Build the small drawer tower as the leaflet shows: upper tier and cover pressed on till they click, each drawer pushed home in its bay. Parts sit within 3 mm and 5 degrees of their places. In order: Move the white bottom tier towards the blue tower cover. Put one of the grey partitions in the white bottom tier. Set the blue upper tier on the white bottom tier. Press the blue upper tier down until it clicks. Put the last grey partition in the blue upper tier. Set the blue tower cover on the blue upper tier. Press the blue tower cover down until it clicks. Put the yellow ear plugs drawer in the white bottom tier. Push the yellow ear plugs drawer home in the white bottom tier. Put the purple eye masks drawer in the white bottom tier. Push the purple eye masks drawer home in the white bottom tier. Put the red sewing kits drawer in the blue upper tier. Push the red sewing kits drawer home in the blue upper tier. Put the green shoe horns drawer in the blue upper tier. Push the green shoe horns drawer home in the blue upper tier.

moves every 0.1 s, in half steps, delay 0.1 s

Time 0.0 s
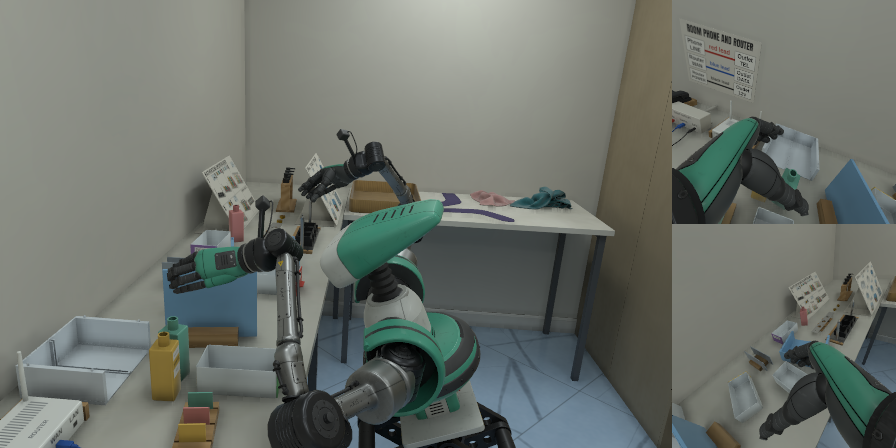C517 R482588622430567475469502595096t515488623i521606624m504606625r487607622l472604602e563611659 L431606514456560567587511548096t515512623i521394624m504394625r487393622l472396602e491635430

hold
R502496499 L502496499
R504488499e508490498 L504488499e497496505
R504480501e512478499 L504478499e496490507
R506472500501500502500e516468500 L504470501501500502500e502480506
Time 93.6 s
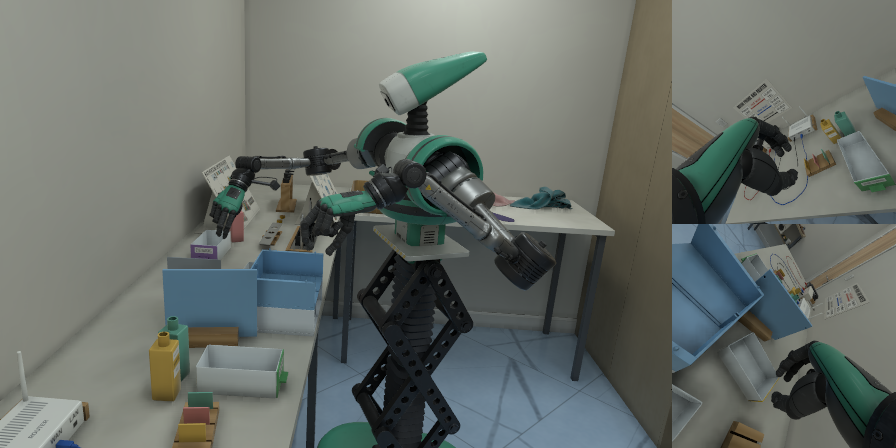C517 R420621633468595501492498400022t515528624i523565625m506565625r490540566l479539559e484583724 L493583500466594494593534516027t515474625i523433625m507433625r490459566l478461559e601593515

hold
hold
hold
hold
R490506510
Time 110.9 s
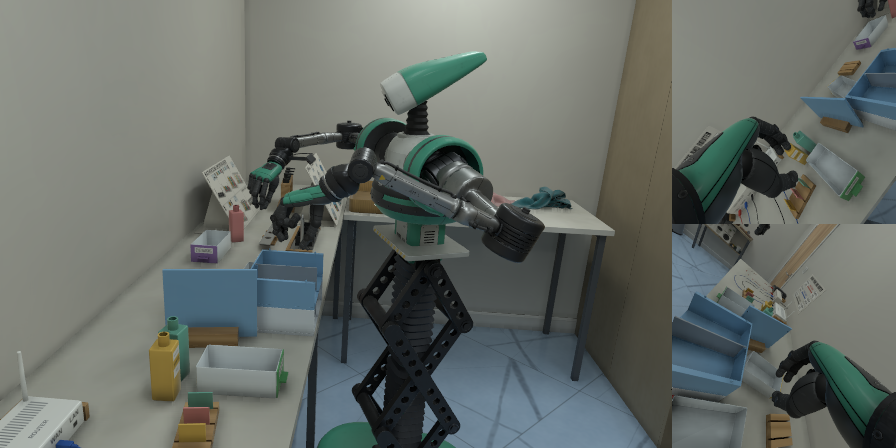C517 R444601654482597482459476412019t515530624i523564625m506564625r490540566l479539560e515559749 L479586516478598500589520460032t515476625i523430625m507430625r490459566l478461559e588574503

R457448581488522498500
R457448579488522498500t500497500i500503500m500503500
R459450577488520498500
R463454571490520500500e530492505
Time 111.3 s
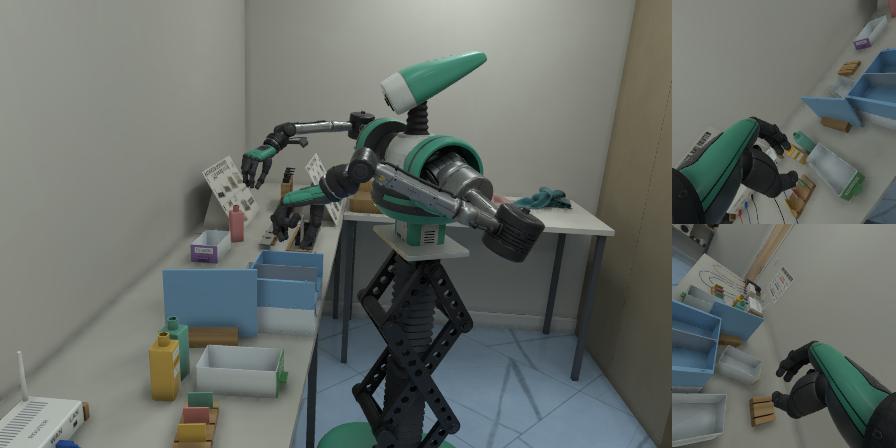C517 R434588672479595476444468424024t514527624i523566625m506567625r490540566l479539560e525551751 L479586516478598500589520460032t515476625i523430625m507430625r490459566l478461559e588574503

R473466554492516500500e520500504
R483478534494510500500e512498502
R492490516
R496496504
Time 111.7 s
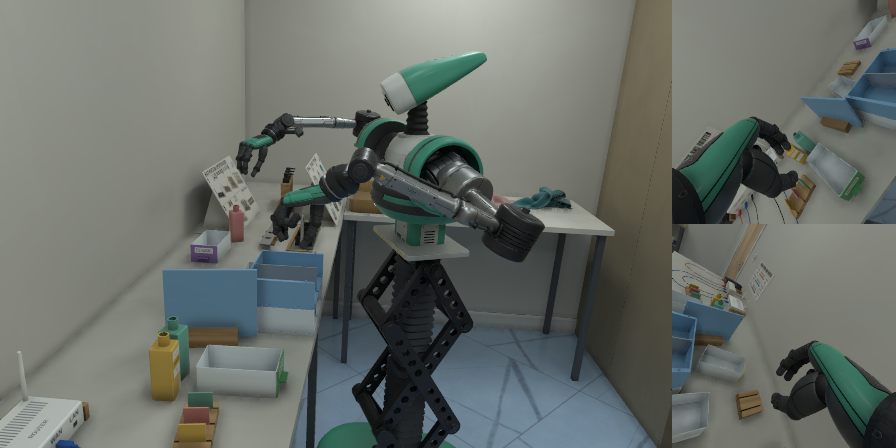C517 R431584679478594474439465429025t514527624i523567625m506567625r490540566l479539560e528551751 L479586516478598500589520460032t515476625i523430625m507430625r490459566l478461559e588574503

hold
hold
hold
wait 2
Le492512500
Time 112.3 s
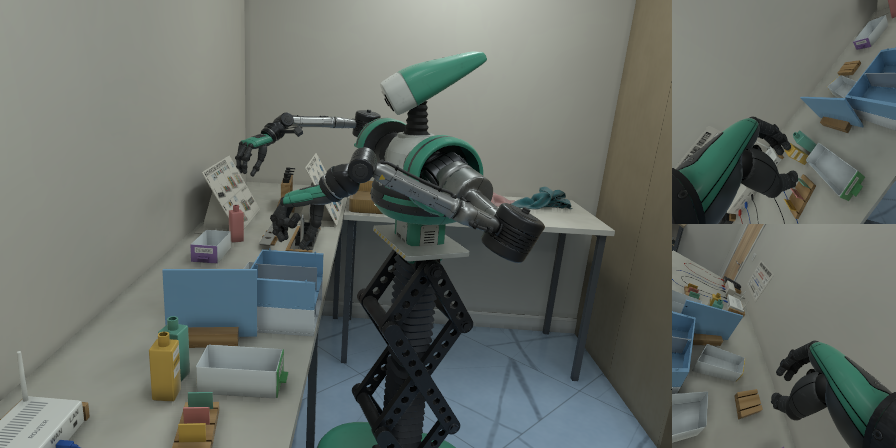C517 R431584679478594474439465428025t514527624i523567625m506567625r490540566l479539560e528551751 L479586516478598500589520460032t515476625i523430625m507430625r490459566l478461559e588574503

Le488530502
Le482538504
Le480542506
Le476542506
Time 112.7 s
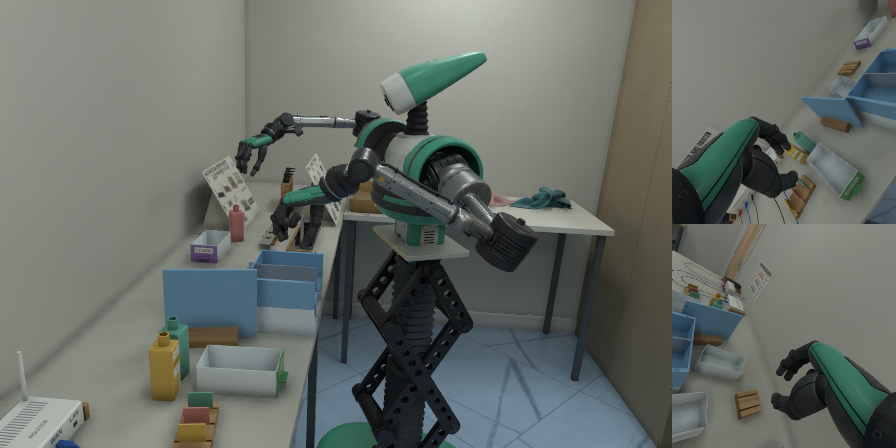C517 R431584679478594474439465428025t514527624i523567625m506567625r490540566l479539560e528551751 L479586516478598500589520460032t515476625i523430625m507430625r490459566l478461559e584581504

Le472548508
L500502502e466554513
Le460554517
Le454554521
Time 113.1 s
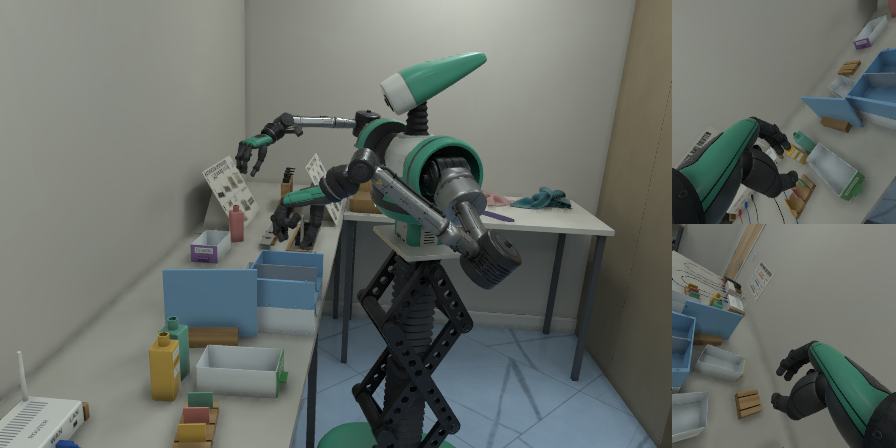C517 R431584678478594474439466428025t514527624i523567625m506567625r490540566l479539560e528551751 L479586516478598500589520460032t515476625i523430625m507430625r490459566l478461559e577593507

Le452550523
hold
Le488510504
hold
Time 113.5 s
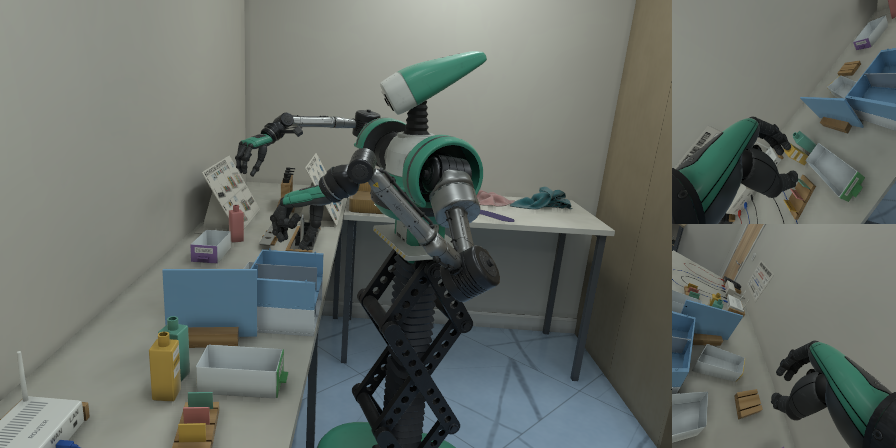C517 R431584679478594474439466428025t514527624i523567625m506567625r490540566l479539560e528551751 L479586516478598499589520460032t515476625i523430625m507430625r490459566l478461559e571600510

hold
hold
L490500510498506498500
L478500524496512498500
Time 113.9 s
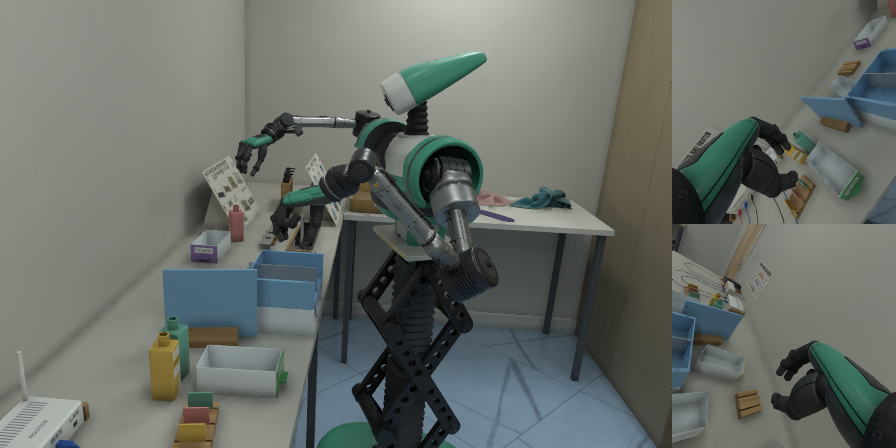C517 R431584678478594474439466428025t514527624i523567625m506567625r490540566l479539560e528551751 L478586517479598499589519458032t515476625i523430625m507430625r490459566l478461559e570599510

L461502545494520498500
L445502561494528496500
R500500502 L435504571492532496500e430474491
L429508575490534496500e410490506
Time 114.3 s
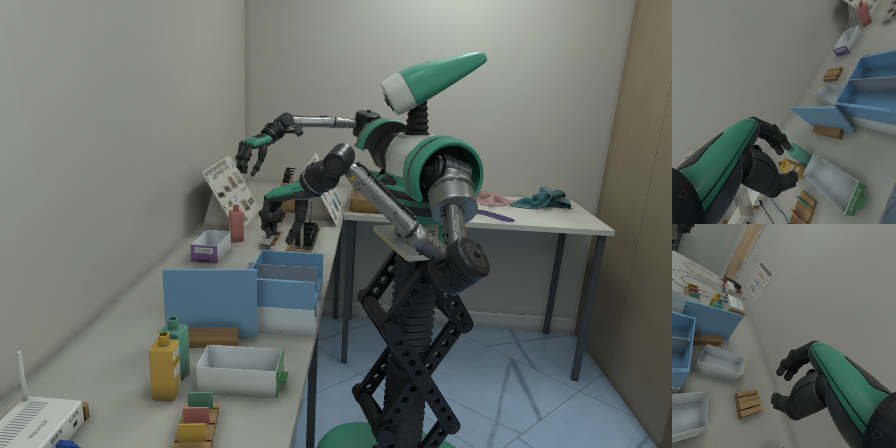C517 R431584679478594474439466428025t514527624i523567625m506567625r490540566l479539560e528551751 L468587529481598498580514441032t515476625i523430625m507430625r490459566l478461559e560593507

L427512579490536498500
L429514579490536498500
L431518579490536498500
L431524579490536500500
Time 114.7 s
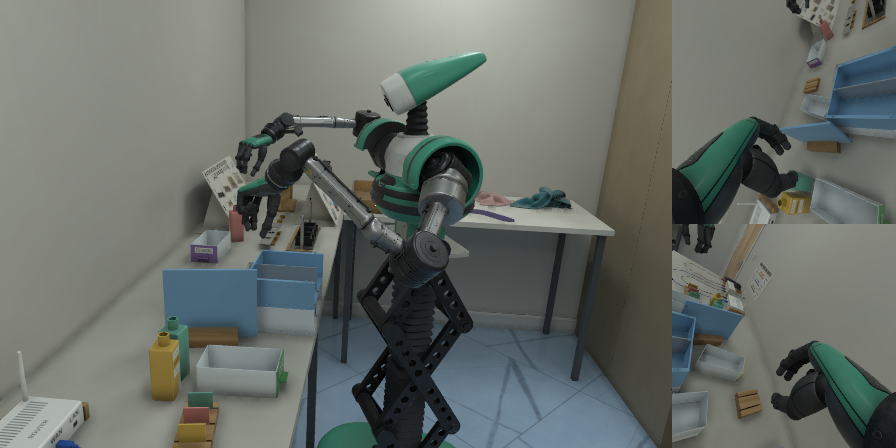C517 R431584679478594474439466428025t514527624i523567625m506567625r490540566l479539560e528551751 L453590546483598495561506421032t515476625i523430625m507430625r490459566l478461559e539592513

L433532577490536502500
L437540573490536502500
L441550567490536502500
L447560561490536502500
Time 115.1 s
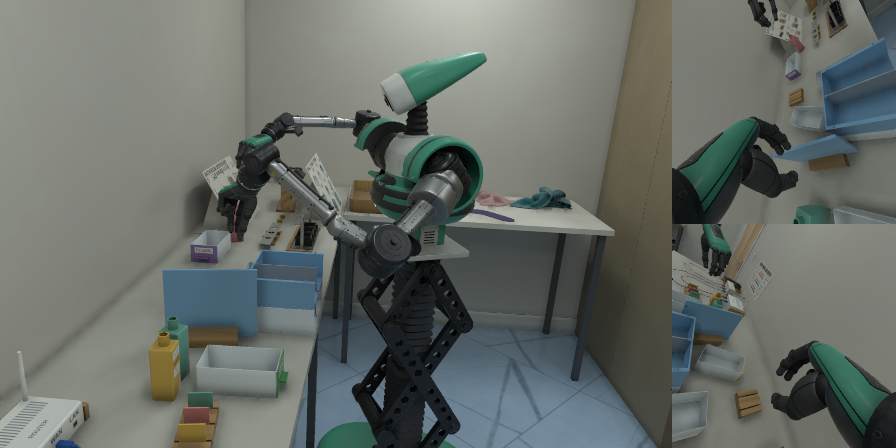C517 R431584679478594474439466428025t514527624i523567625m506567625r490540566l479539560e528551751 L438601563481598492535499406032t515476625i523430625m507430625r490459566l478461559e524592523

L459568549490534502500
L471572537490530504500
L482560522494524504500
L492542512496516502500
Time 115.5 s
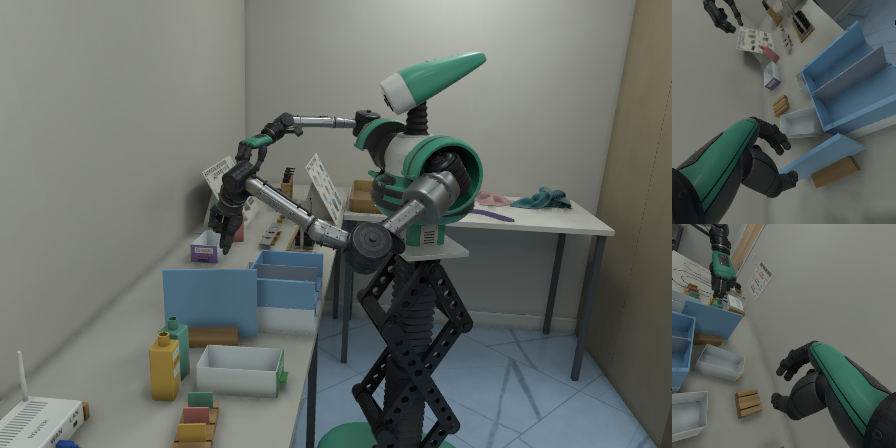C517 R431584679478594474439466428025t514527624i523567625m506567625r490540566l479539560e528551751 L432613569478597490517494402032t515476625i523430625m507430625r490459566l478461559e518595530

L496522504498508502500
hold
L500502500
hold
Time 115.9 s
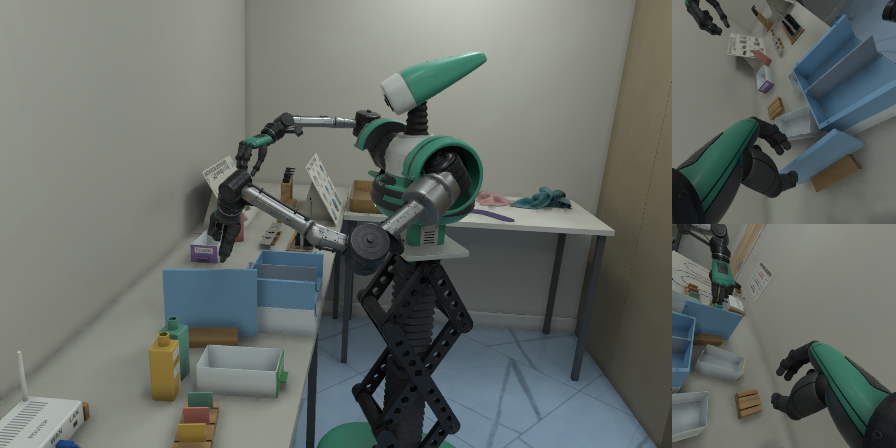C517 R431584679478594474439466428025t514527624i523567625m506567625r490540566l479539560e528551751 L432616570476597490513493401032t515476625i523430625m507430625r490459566l478461559e518595530

hold
hold
L500506504500502500500
L498516506
L498530508
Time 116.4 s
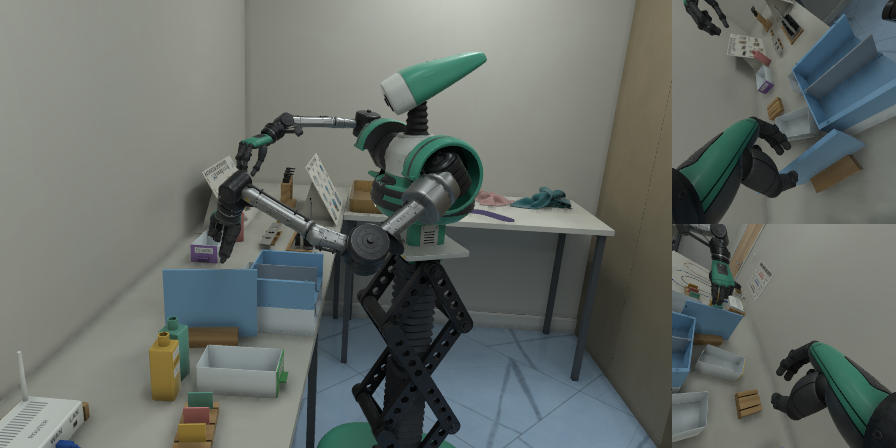C517 R431584679478594474439466428025t514527624i523567625m506567625r490540566l479539560e528551751 L432618571476597490512493401032t515476625i523430625m507430625r490459566l478461559e518596531

L496542510
L498550508
L500552502500502500500
L500546500
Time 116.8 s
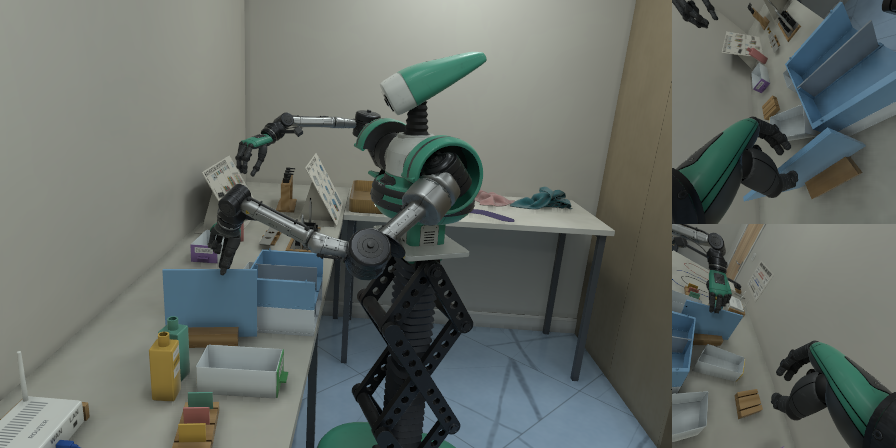C517 R431584679478594474439466428025t514527624i523567625m506567625r490540566l479539560e528551751 L431630572476597491512493401032t515476625i523430625m507430625r490459566l478461559e519600532

L500538500
L500526500
L500516500
L500506500
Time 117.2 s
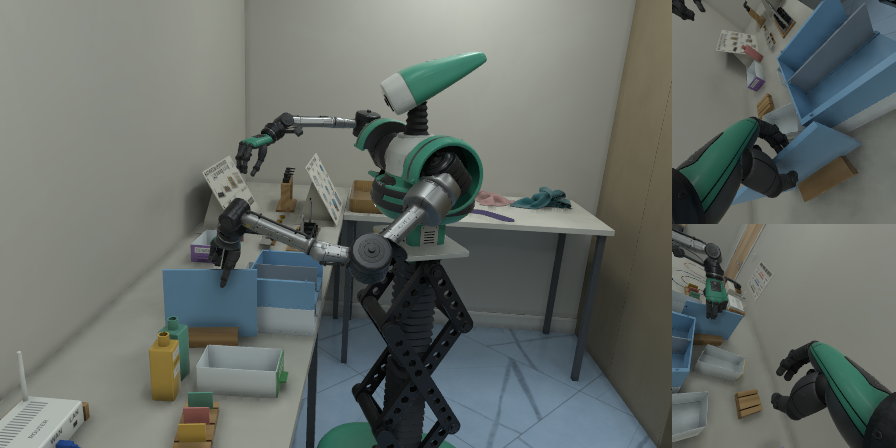C517 R431584679478594474439466428025t514527624i523567625m506567625r490540566l479539560e528551751 L431635572476597491512493401032t515476625i523430625m507430625r490459566l478461559e520602533

hold
Lt500496500i500502500m500503500
Lt500494500i500504500m500505500
L500500500t500494500i500504500m500505500
